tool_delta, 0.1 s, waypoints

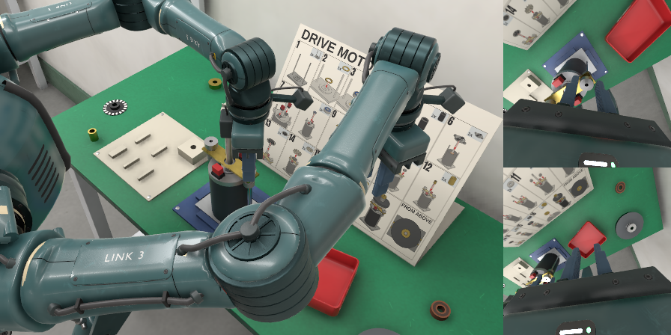R 178 541 489, -1 100 -1, 45 0 -89, 26. L -4 616 588, 0 100 0, -4 0 -100, 32. Base. Camera 1587, 0 73 69, 100 0 0

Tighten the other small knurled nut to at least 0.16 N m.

R500500500 L500500500500500416500 B500500500
